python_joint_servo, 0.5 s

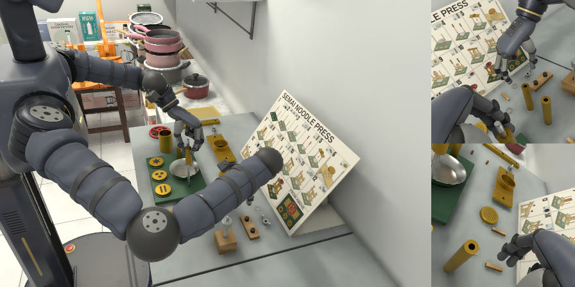R joints 64 56 -65 85 104 -67 -53, 557 -267 92, 0 0 -100, 29 96 0, 62, tips 15 8 125, 24 85 126, 6 85 126, -10 40 66, -21 39 60. L joints 65 15 -70 119 43 -83 76, 417 -115 169, -12 -32 -94, -92 39 -2, 11, tips 15 -34 124, 23 -59 125, 6 -60 125, -10 -42 56, -22 -42 51. Torso joints 640. Base. Camera 224 -850 726, 29 76 -57, 94 -34 4
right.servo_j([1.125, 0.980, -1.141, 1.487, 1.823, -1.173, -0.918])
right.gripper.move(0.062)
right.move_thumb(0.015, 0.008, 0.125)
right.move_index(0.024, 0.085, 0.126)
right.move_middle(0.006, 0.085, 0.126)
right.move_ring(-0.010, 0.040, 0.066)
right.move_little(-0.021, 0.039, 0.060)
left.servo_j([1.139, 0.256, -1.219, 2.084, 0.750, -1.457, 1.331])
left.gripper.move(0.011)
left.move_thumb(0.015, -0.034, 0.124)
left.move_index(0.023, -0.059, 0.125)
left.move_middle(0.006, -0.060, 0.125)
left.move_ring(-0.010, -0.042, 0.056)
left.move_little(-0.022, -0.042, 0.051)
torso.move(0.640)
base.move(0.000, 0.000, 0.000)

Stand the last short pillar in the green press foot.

right.servo_j([1.123, 0.980, -1.142, 1.488, 1.823, -1.171, -0.919])
right.move_thumb(0.016, 0.009, 0.125)
right.move_middle(0.006, 0.086, 0.126)
left.servo_j([0.995, 0.305, -1.342, 2.034, 0.575, -1.292, 1.309])
left.gripper.move(0.000)
left.move_thumb(0.018, -0.052, 0.118)
left.move_index(0.022, -0.049, 0.122)
left.move_middle(0.005, -0.051, 0.121)
left.move_ring(-0.010, -0.042, 0.057)
left.move_little(-0.021, -0.041, 0.051)
torso.move(0.641)
